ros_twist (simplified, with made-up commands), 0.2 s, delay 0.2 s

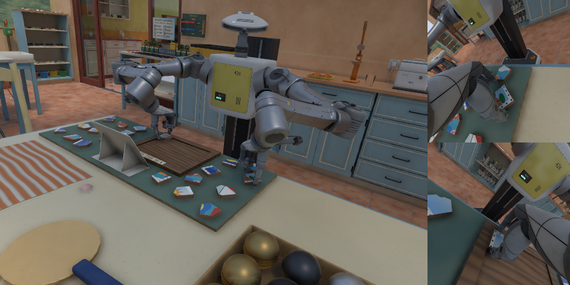R 494 -66 37, -10 4 -99, -99 5 10, 26, tips 14 20 134, 16 76 135, 7 47 72, -11 45 64. L 533 369 34, -2 -1 -100, 67 74 -2, 45, tips 12 -9 134, 16 -93 135, 6 -47 80, -11 -43 72. Base. Camera 1250 690 444, -77 -52 -37, -58 81 8

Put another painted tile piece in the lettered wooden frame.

right_twist: {linear: {x: 0.000, y: 0.000, z: 0.000}, angular: {x: 0.00, y: 0.00, z: 0.00}}
right_gripper: {position: 0.011}
right_thumb: {thumb_x: 0.000, thumb_y: 0.000, thumb_z: 0.000}
right_index: {index_x: 0.000, index_y: 0.000, index_z: 0.000}
right_middle: {middle_x: 0.000, middle_y: 0.000, middle_z: 0.000}
right_ring: {ring_x: 0.000, ring_y: 0.000, ring_z: 0.000}
left_twist: {linear: {x: 0.002, y: 0.000, z: -0.015}, angular: {x: 0.00, y: 0.00, z: 0.00}}
left_gripper: {position: 0.045}
left_thumb: {thumb_x: 0.000, thumb_y: 0.000, thumb_z: 0.000}
left_index: {index_x: 0.000, index_y: 0.000, index_z: 0.000}
left_middle: {middle_x: 0.000, middle_y: 0.000, middle_z: 0.000}
left_ring: {ring_x: 0.000, ring_y: 0.000, ring_z: 0.000}
cmd_vel: {linear: {x: 0.000, y: 0.000}, angular: {z: 0.00}}
